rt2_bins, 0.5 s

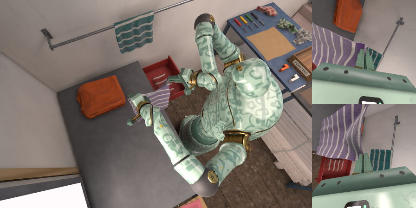R 410 -32 1293, 81 -21 -55, 53 -13 84, 3. L 591 99 1288, 61 -56 -56, 41 -37 83, 3. Base. Camera 425 395 1996, 5 -36 -93, -99 -17 1

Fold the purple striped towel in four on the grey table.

0 110 149 93 138 163 114 254 109 149 96 152 155 127 251 128 128 128
